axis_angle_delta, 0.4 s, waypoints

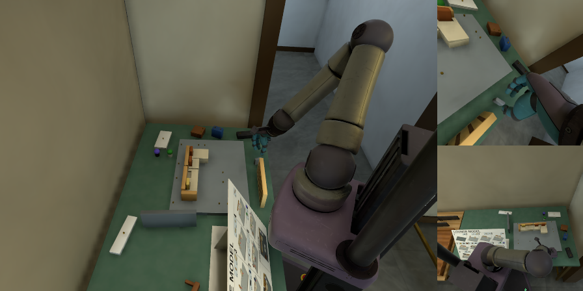R 312 -288 86, -10 9 -99, 75 -65 -13, 26, tips 15 27 124, 24 67 125, 6 67 126, -10 40 66, -21 39 59. Base. Camera 112 560 889, 31 -67 -68, -89 -45 4

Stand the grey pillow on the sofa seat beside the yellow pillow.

position: -0.1 0.0 -1.5; rotation: 0.46 0.89 -0.01 0.7; gripper: 2.6; thumb: 0.0 0.0 0.0; index: 0.0 0.0 0.1; middle: 0.0 0.0 0.0; little: 0.1 0.0 0.0
base: 0.0 0.0 0.0
